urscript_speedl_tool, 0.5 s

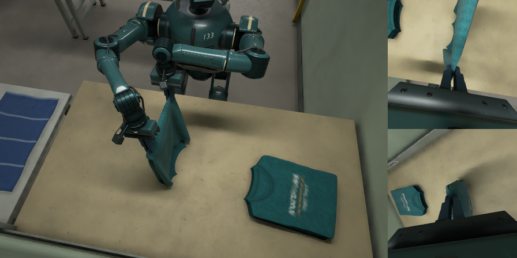R -147 813 363, 20 94 -29, -93 28 25, 6. L -85 813 575, 4 98 -19, -96 9 25, 7. Base. Camera 1934, 0 88 48, 100 -1 0

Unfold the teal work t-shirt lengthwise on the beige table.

speedl(in_tool([0.021, -0.018, -0.090, -0.04, 0.08, 0.06]), a=5) # right
rq_move(255) # right
speedl(in_tool([0.016, -0.017, -0.091, -0.08, 0.10, 0.05]), a=5) # left
rq_move(255) # left
set_base([0.000, 0.000, 0.000])
